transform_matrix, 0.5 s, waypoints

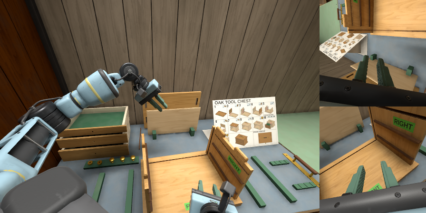R 418 30 148, 84 21 -50, 24 -97 -1, 36. L 560 293 317, 36 -54 -76, -32 70 -64, 20. Base. Head 31 29. Camera 128 47 599, 75 45 -49, 52 -86 0
right matrix: 0.485 0.238 0.841 0.418 0.109 -0.971 0.212 0.030 0.868 -0.011 -0.497 0.148; gripper: 0.036
left matrix: -0.878 -0.318 0.358 0.560 -0.472 0.696 -0.541 0.293 -0.078 -0.644 -0.761 0.317; gripper: 0.020
base: 0.000 0.000 0.000
head: 0.543 0.511

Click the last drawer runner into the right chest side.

right matrix: 0.485 0.238 0.841 0.418 0.109 -0.971 0.212 0.031 0.867 -0.011 -0.497 0.148
left matrix: -0.823 -0.523 0.225 0.581 -0.545 0.837 -0.048 0.390 -0.163 -0.162 -0.973 0.177
head: 0.540 0.512
